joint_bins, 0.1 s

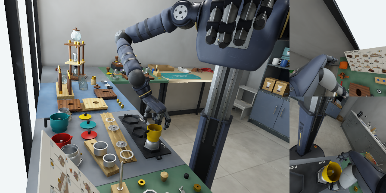R joints 7 67 -53 120 82 -49 -71, 246 -211 134, 1 0 -100, -22 98 0, 78, tips 15 0 124, 23 93 126, 6 94 126, -10 40 66, -21 40 59. L joints 88 16 -63 84 51 -97 56, 629 39 537, 0 0 -100, -100 0 0, 96, tips 15 12 123, 21 -106 124, 4 -106 125, -13 -107 122, -28 -104 102. Torso joints 900. Base. Camera 949 86 538, -83 -43 -35, -50 86 11

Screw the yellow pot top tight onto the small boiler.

142 117 121 121 130 97 100 208 128 128 128 128 128 128 128 128 128 128 128 128 128 128 128 128 128 128 129 128 128 128 255 128 128 128 128 128 128 128 128 128 128 128 128 128 128 128 128 128 128 128
